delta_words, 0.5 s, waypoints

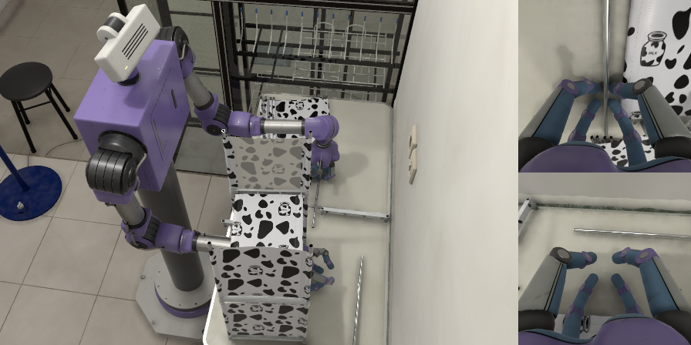R 155 1684 811, 75 66 2, -49 57 -66, 47, tips 0 -33 179, 33 0 179, 0 33 179, -33 0 179. L 176 1725 1277, 0 100 0, -82 0 -58, 29, tips 0 24 179, 24 0 179, 0 -25 179, -24 0 179. Camera 1743, -3 80 60, 100 4 0

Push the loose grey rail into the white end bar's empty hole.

R right 0 tipaway 0 open 1t500500499i500500500m500500500r499500500 L right 7 down 1 near 1 cw 1 open 2t500500500i501500500m499499500r499500500
